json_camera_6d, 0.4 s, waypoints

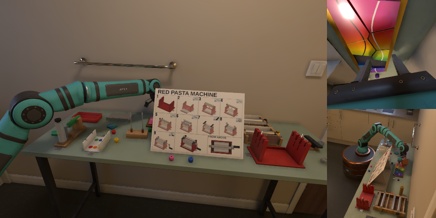R 28 51 1041, 42 80 42, -13 -40 91, 58. Base. Camera 1343, 3 -91 -41
{"arm": {"position": [0.028, 0.051, 1.041], "rotation": [-0.895, 0.441, 0.063, -0.134, -0.403, 0.905], "gripper": 0.058}, "base": [0.000, 0.000, 0.000]}

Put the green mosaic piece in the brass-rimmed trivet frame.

{"arm": {"position": [-0.053, -0.005, 0.987], "rotation": [-0.780, 0.548, -0.302, -0.541, -0.347, 0.766], "gripper": 0.058}, "base": [0.000, 0.000, 0.000]}
